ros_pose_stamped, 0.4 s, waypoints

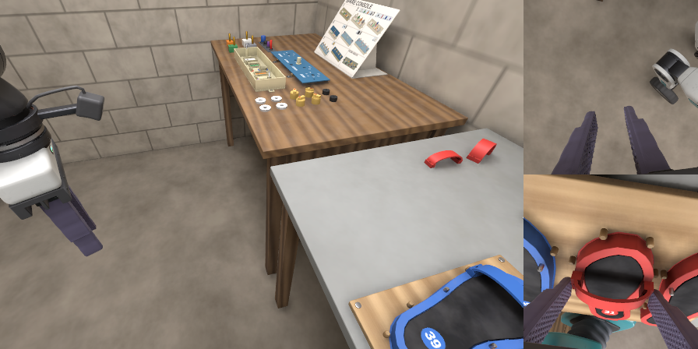R 160 -428 53, -34 58 -74, -86 -51 0, 97. L 299 340 114, 0 -1 -100, -60 -80 1, 35. Base. Camera 151 23 440, 72 20 -66, 26 -96 0
right_pose: {position: {x: 0.1602, y: -0.4282, z: 0.0528}, orientation: {x: -0.812, y: 0.461, z: 0.312, w: 0.178}}
right_gripper: {position: 0.0974}
left_pose: {position: {x: 0.2992, y: 0.3403, z: 0.1142}, orientation: {x: 0.948, y: -0.318, z: 0.000, w: 0.004}}
left_gripper: {position: 0.0354}
base: {forward: 0.0000, left: 0.0000, turn_left: 0.000}

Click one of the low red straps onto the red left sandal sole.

right_pose: {position: {x: 0.1603, y: -0.4282, z: 0.0392}, orientation: {x: -0.812, y: 0.462, z: 0.310, w: 0.176}}
right_gripper: {position: 0.0874}
left_pose: {position: {x: 0.2993, y: 0.3401, z: 0.1141}, orientation: {x: 0.948, y: -0.318, z: -0.001, w: 0.004}}
